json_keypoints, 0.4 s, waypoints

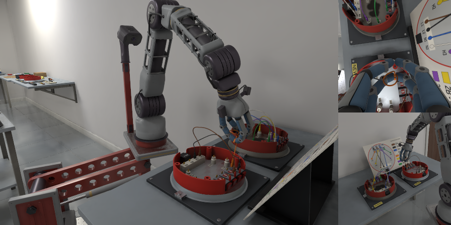R 468 -493 144, 36 8 -93, 26 -96 2, 0, tips 18 -8 147, 18 8 147, -18 8 146, -18 -7 146. Base. Camera 23 -1037 414, 34 90 -27, 93 -36 -2
{"arm": {"points": [424.1, -502.4, 255.9, 465.0, -483.0, 144.3, 470.4, -502.4, 144.7], "thumb": [18.2, -8.1, 146.5], "index": [18.4, 8.1, 146.8], "middle": [-18.4, 7.9, 145.8], "ring": [-18.4, -6.6, 145.7]}, "base": [0.0, 0.0, 0.000]}

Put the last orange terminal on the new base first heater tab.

{"arm": {"points": [408.8, -498.8, 249.1, 473.9, -476.6, 150.4, 478.1, -496.3, 150.7], "thumb": [18.2, -8.2, 146.1], "index": [18.4, 8.0, 146.8], "middle": [-18.4, -43.0, 95.9], "ring": [-18.4, 43.1, 96.1]}}
